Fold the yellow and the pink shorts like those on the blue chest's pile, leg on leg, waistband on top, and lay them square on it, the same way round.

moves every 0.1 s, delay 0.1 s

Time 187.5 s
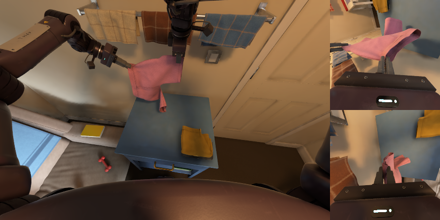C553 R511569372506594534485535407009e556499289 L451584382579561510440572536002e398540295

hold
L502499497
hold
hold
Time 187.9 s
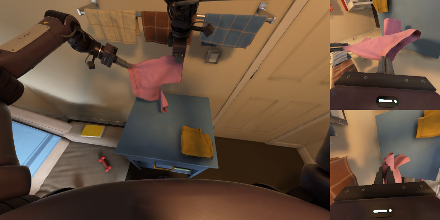C553 R512569372506594534485535407009e556499289 L451584382579561510440572536002e398540295

hold
hold
hold
hold
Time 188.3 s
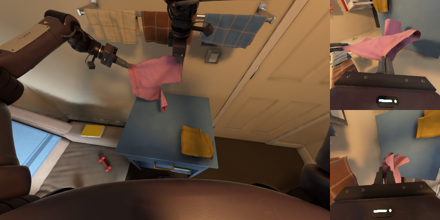C553 R512569372506594534485534407009e556499289 L451584382579561510440572536002e398540295

hold
hold
hold
hold
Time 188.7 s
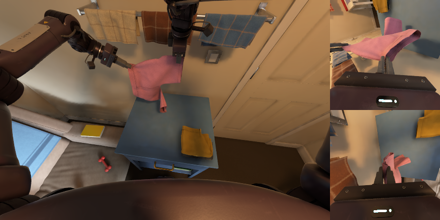C553 R512569372506594534485534407009e556499289 L451584382579561510440572536002e398540295

hold
hold
hold
hold
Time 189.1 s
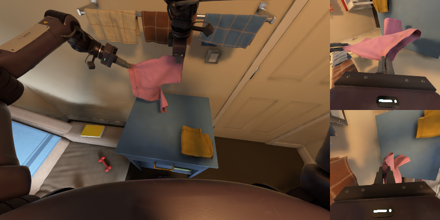C553 R512569372506594534485534407009e556499289 L451584382579561510440572536002e398540295

hold
hold
hold
hold
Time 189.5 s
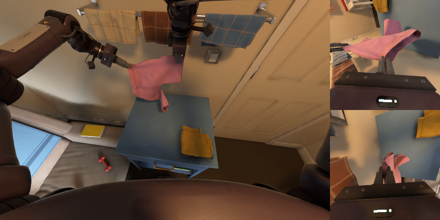C553 R512569372506594534485534407009e556499289 L451584382579561510440572536002e398540295

hold
hold
hold
hold
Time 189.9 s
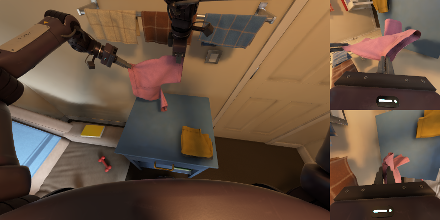C553 R512569372506594534485534407009e556499289 L451584382579561510440572536002e398540295

hold
hold
hold
hold
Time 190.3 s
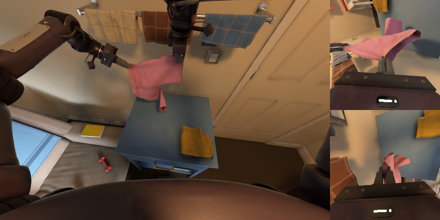C553 R512569372506594534485534407009e556499289 L451584382579561510440572536002e398540295

hold
hold
hold
hold
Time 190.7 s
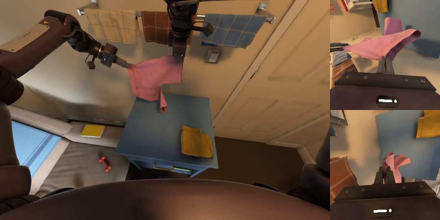C553 R512569372506594534485534407009e556499289 L451584382579561510440572536002e398540295

hold
hold
hold
hold
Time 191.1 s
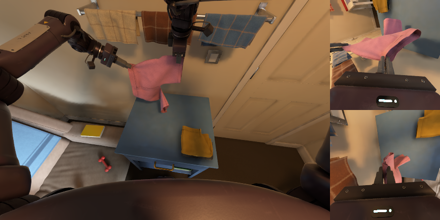C553 R512569372506594534485534407009e556499289 L451584382579561510440572536002e398540295

hold
hold
hold
hold
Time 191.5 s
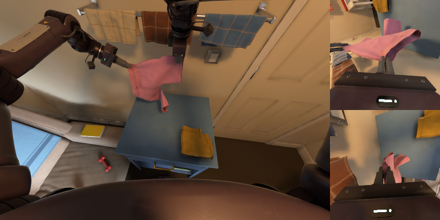C553 R512569372506594534485534407009e556499289 L451584382579561510440572536002e398540295

hold
hold
hold
hold
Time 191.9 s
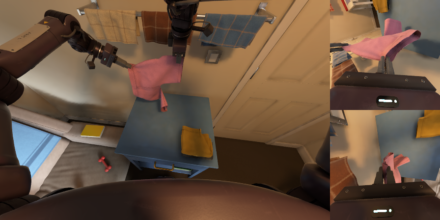C553 R512569372506594534485534407009e556499289 L451584382579561510440572536002e398540295

hold
hold
hold
hold
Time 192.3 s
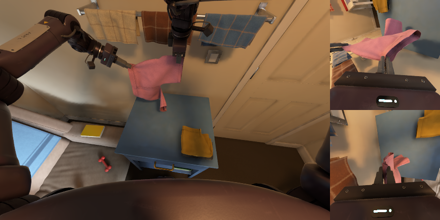C553 R512569372506594534485534407009e556499289 L451584382579561510440572536002e398540295

hold
hold
hold
hold
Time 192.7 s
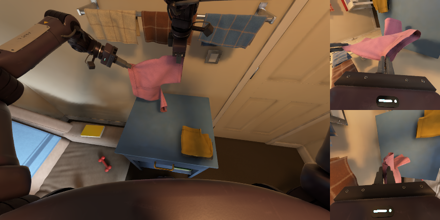C553 R512569372506594534485534407009e556499289 L451584382579561510440572536002e398540295

hold
hold
hold
hold
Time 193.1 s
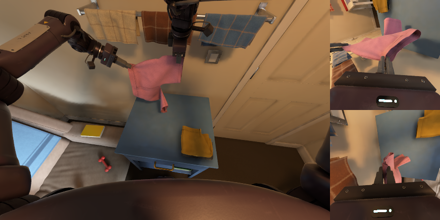C553 R512569372506594534485534407009e556499289 L451584382579561510440572536002e398540295

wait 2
R508499499 L509499498
R515499499 L515499498
R519499498e508499498 L519499498500501500500
R521499498 L520500498
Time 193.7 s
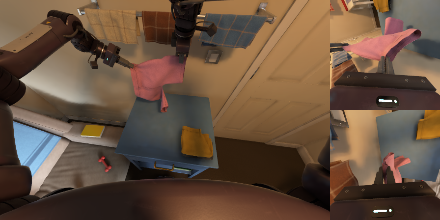C553 R517569372506594534485535407009e560498288 L457584382579561509441572536002e399541296

R520500498 L521500497
R520500499 L520500497
R520500499 L520499498
R520500499 L521500498e506501505
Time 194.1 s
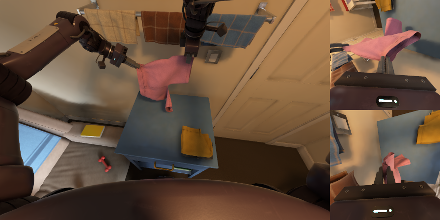C553 R525570372505594534485534407009e566498287 L464584382579561509441572536002e400543297

R521500498e514507504 L521501498
R521500498 L520500498
R521501498 L520500498
R519501499 L519501498
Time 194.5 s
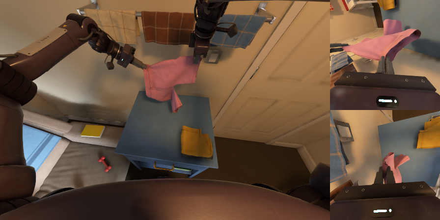C553 R533570372505594534485535407009e573500286 L473585382579561509441572536002e401544298

R517501498 L517502498
R516501498 L516502498
R514502498 L514501498
R513502498 L512501498
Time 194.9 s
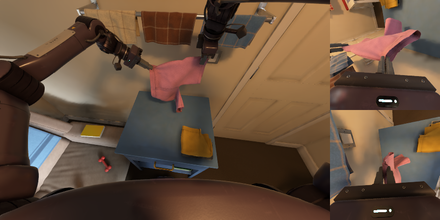C553 R540571372505594534485534407009e578501285 L480586382579561509441572536002e404545300

R510502498 L511502497
R508502498 L509503497
R505503498 L505503497
R503503498 L502503497
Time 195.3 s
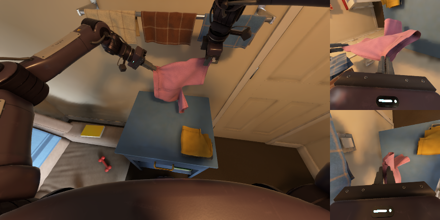C553 R544573372505594534485534407009e580502284 L484587382579561509441572536002e404546300

R501506497 L500506497
R499509497 L498509497
R497513497e502511510 L497513497
R496516497e502513511 L496516497
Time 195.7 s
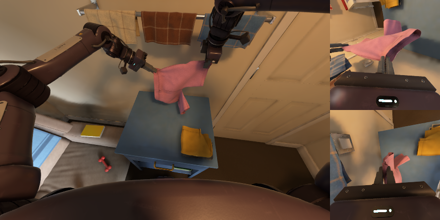C553 R543577372505594534485535407009e582504286 L483591381579561509441572536002e404549300

R496517497 L495518496
R494517496 L495518496
R493515495 L494515495
R494513495 L493513495
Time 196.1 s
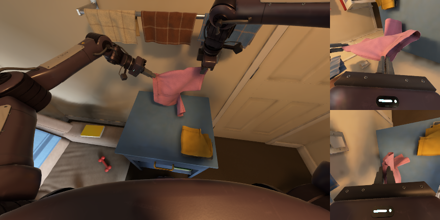C553 R541585371506594534485534407009e583507288 L481599380579561509441572536002e402553299

R493511495 L492510495
R491509495 L491508494
R488507494 L488507493
R486505493 L486506493
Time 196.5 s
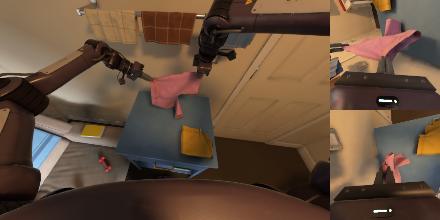C553 R537589369505594534485534407009e581509290 L477604378579561509441572536002e398555297

R484505492 L484506493
R484505492 L484505492
R484505492 L484505491e492498495
R484505492 L484504491
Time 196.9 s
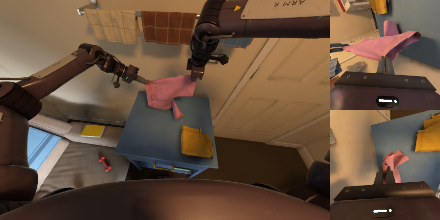C553 R530592366506594534485534407009e579509292 L470606376579561509441572536002e394555294

R485504491e488500505 L485504491
R486504492e488500505 L485504492
R487504492e490501505 L487504492
R488504492 L488504492
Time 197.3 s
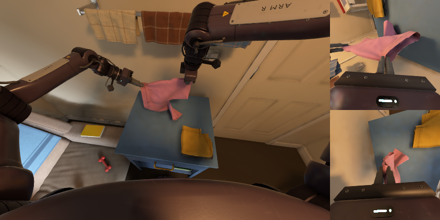C553 R523594363506594534485535407009e575509293 L462609373579561509441572536002e390556290

R489504492 L490504492
R491504492 L491503492
R492504492 L491503492
R492503492 L491503492
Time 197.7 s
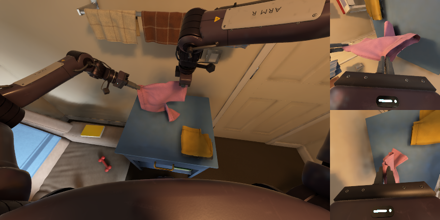C553 R519596360506594534485534407009e573509294 L458611370579561509441572536002e387556287

R492503492 L492503492
R492503492 L493503492
R493503493 L493503492
R494502493 L493502493
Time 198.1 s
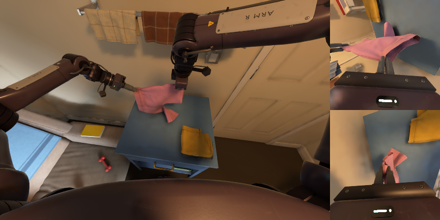C553 R515598358506594534485535407009e571510295 L454612367579561509441572536002e384557284

R495502493 L495502493
R495502493 L495502493
R495502493 L495501494
R496502494 L497501494
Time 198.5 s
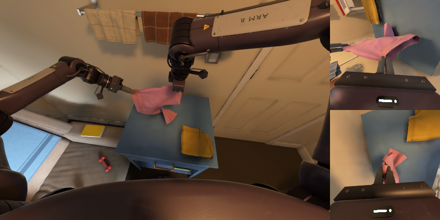C553 R512599355506594534485534407009e569510296 L451613365579560509441572536002e382557282

L499500496
L500499498
hold
hold
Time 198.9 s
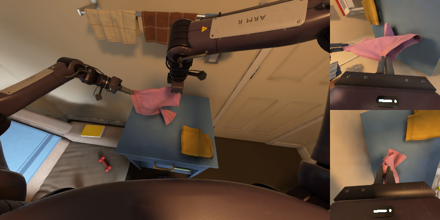C553 R511599355506594534485534407009e569510296 L451614364579561509441572536002e382558281

hold
hold
hold
R500498499 L500498499
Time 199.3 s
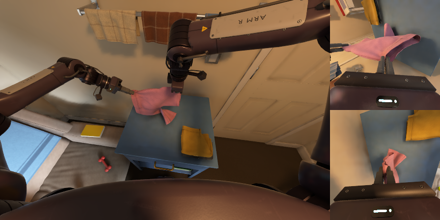C553 R511599355506594534485534407009e569510296 L451614364579561509441572536002e382557281

L500498499501500500500
hold
hold
hold
hold
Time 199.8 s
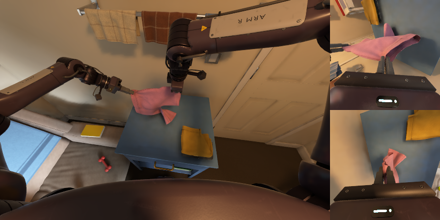C553 R511599355506594534485534407009e569510296 L451614364579560510441572537002e381557281

hold
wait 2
R501501494 L501501495
R500502491 L500503492
R499503489 L499503490
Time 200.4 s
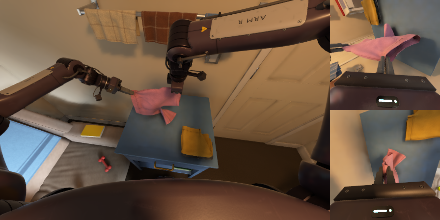C553 R511600353506594534485535407009e569510296 L450615362579560510441572537002e380558280

R498504487e498499500 L498503489
R498504486 L498505488
R498505486 L499505487
R498506485499500501500 L498506487
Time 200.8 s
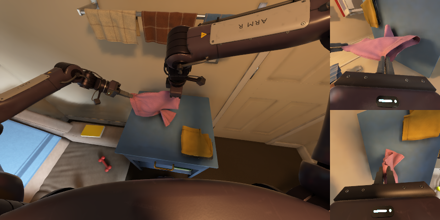C553 R509602348506594534485535407009e569510296 L449617358579560510441572536002e378559276

R498506485 L498507487
R498507484 L498507486
R498508483 L498507485
R497509481 L497508485
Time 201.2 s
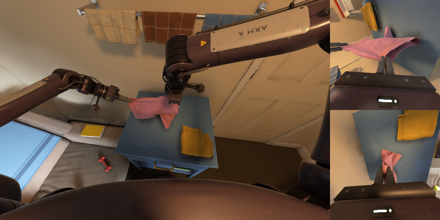C553 R508605342505594533485534407009e569511297 L448620353579560510441572537002e375560272

R497509481 L497509484
R498510480e494501502 L498510483500499500500
R498511480 L497510483
R497511480499500500500 L497511483
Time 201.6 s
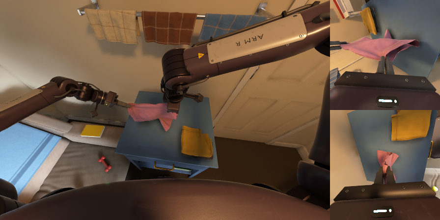C553 R506610334505594534485534407009e568511297 L446625346579560510440572536002e372561266

R496512479498500500500 L498512483
R497513478497500501500 L498512483
R497514477497500501500 L497513482
R497516477496500501500 L497514482
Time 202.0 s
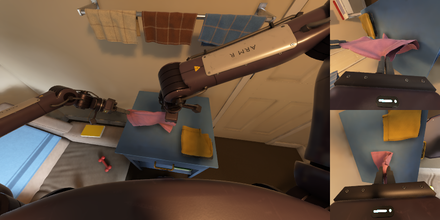C553 R504616324504595530485530406009e566514300 L445631339579560510440572536002e370562261

R497517477496500501500 L497515481
R497518476496500501500e491508506 L498515482
R496518476496500500500 L498516482
R497518476496500500500 L498516482
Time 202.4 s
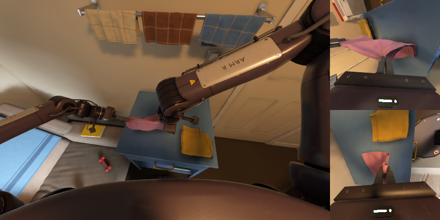C553 R502625315504597524484524404009e562518303 L443638332579560510441572536002e369563256

R497517477496500501500 L497515482
R497517478496499501500 L498514483
R497517479496499501500 L499514484
R498516480496500501500 L498514484
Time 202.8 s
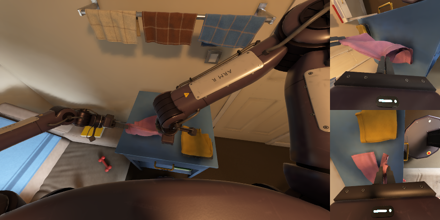C553 R500633304503598517485517403009e559523306 L442646324579560510441572536002e368563252

R498515481496500501500 L498514485
R498514482496500501500 L498513485
R498513483496500501500e493509503 L498512486
R498513484496500501500 L499511487
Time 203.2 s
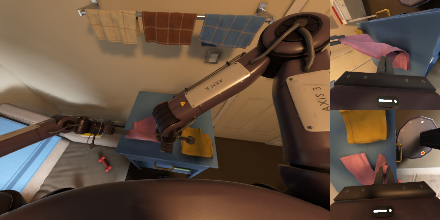C553 R499639298502599512484512402009e556528308 L441651318579560510441572536002e367563250

R498512484496500501500 L499510487
R498511485496500501500 L499510488
R499511486497500500500 L499510489
R499511487497500500500 L499509490
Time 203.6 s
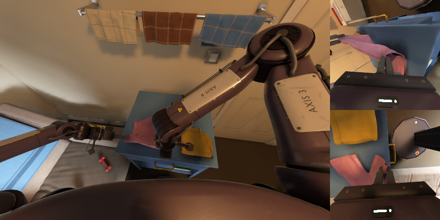C553 R498645291501600506484506401009e554533309 L440656313579560510441572536002e367564249

R499510488497500501500 L499508490
R500509489497500501500 L500508491e500499503
R500507490497500501500 L500507491
R499507491497500501500 L500505493
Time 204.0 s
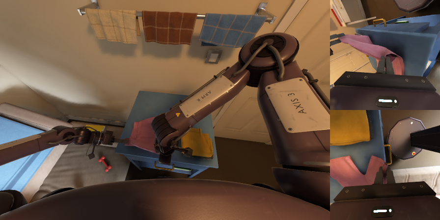C553 R497648287500600501484501401009e553536310 L440659310579560510441572536002e367563248

R500506492 L500506493
R500503495 L500503496
hold
hold
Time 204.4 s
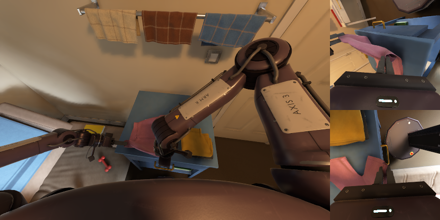C553 R497650285500600500484500401009e552538311 L440661308579560510441572536002e367563248

L501499499
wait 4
L501499500
hold
hold
hold
R502498503500499500500 L501498501498500500500
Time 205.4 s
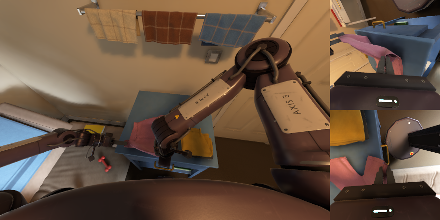C553 R497650285500600500484500401009e552538311 L440661309579560510441572536002e367563248

R503496508e504493499 L501497503496499500500
R504494512500499500500 L502496504495498501500
R504493513500498500500 L503495504495497501500
R504493514500498500500 L503494505495497501500
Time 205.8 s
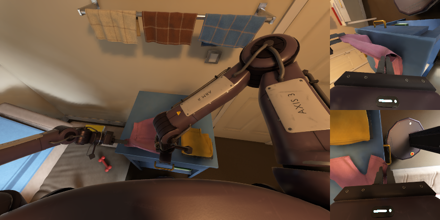C553 R498648291500600500487500401009e555536310 L440660311578562508439574528002e367563250

R504492516500498500500 L502493506494498501500
R505492517500497500500 L502493506493497500500
R505492519 L503494507493497500500
R505491519500498500500 L503494507493497501500
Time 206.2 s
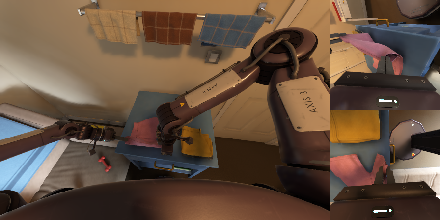C553 R500645298500600499489499401009e560533309 L441658314578562505438576519002e368564252

R505491519500497500500 L502493507492497501500
R505491518e504491497 L502493507492497501500
R505491518501498500500 L503493507493497501500
R504491518501497500500 L503494507494497500500
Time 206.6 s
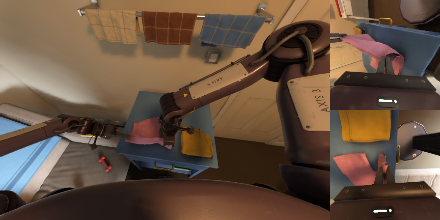C553 R501642307500600500493500400009e562529308 L441655317577564502436577507002e369564255

R505493516 L503494506493497500500
R505493515500498500500 L503494505494497501500
R504493514500498500500 L502494505495498501500
R503494512 L502495504495498500500
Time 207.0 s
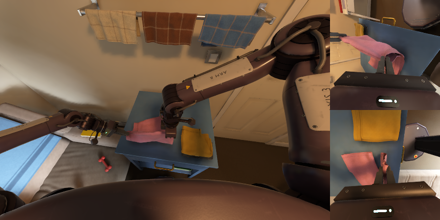C553 R503639314500600500496500400009e564528307 L442653320576564499436576497002e370565258

R503495509500499500500 L502496503496498500500
R502497505 L501498501
hold
hold
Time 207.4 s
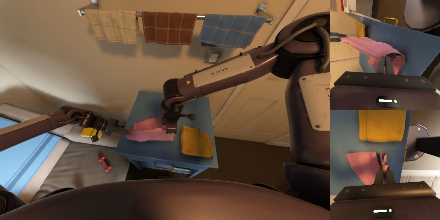C553 R503638317500600499497499400009e565527306 L442652321577564498436576493002e370565259

hold
hold
hold
R501499499
hold
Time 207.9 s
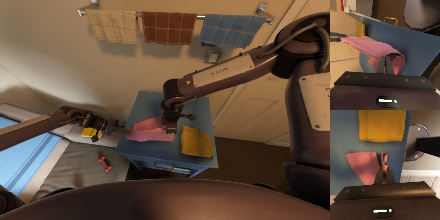C553 R503638317500600499497499400009e565527306 L442652321577564498436576493002e370565259

R501498499e499500498 L501498499e500505501
Re500501497 Le500508499
Re501504497 Le499509499
Re502506497 Le499509499
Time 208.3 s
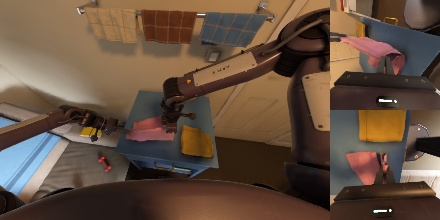C553 R503634317500600500497500400009e565524305 L442649321577564498436576493002e370564258

Re503507496 Le499511498
Re503508495 Le498512497
Re503509494 Le498514497
Re503510494 Le498515497
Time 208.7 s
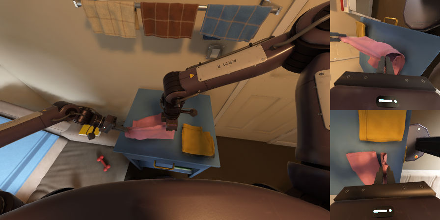C553 R503628317500600500497500400009e567521303 L442642321576564498436576493002e368563256

Re504510494 Le499515497
Re503510494 Le499516498
Re503511494 Le499516498
Re503511494 Le499516498
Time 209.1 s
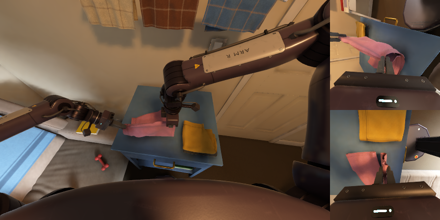C553 R503619317500600500497500400009e569517300 L442633321576564498436576493002e367560253

Re502510494 Le499515499
Re501509495 Le500514499
R501500499e501509496 Le500512500
Re501508497 L501500499e500510501
